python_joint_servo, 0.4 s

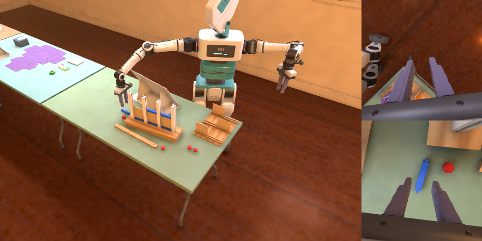R joints 88 81 -120 48 112 -66 78, 324 -728 96, 0 0 -100, 91 -42 0, 42. L joints 117 69 -98 97 102 -105 -37, 430 399 361, 0 0 -100, 92 40 0, 32. Torso joints 396. Base. Camera 1883 -180 1334, -75 -5 -66, -7 100 1
right.servo_j([1.527, 1.413, -2.090, 0.843, 1.957, -1.159, 1.358])
right.gripper.move(0.042)
left.servo_j([2.036, 1.199, -1.714, 1.690, 1.777, -1.838, -0.654])
left.gripper.move(0.032)
torso.move(0.396)
base.move(0.000, 0.000, 0.000)

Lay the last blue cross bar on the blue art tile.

right.servo_j([1.421, 1.362, -2.098, 0.778, 2.066, -1.095, 1.446])
left.servo_j([2.037, 1.198, -1.714, 1.690, 1.778, -1.840, -0.654])
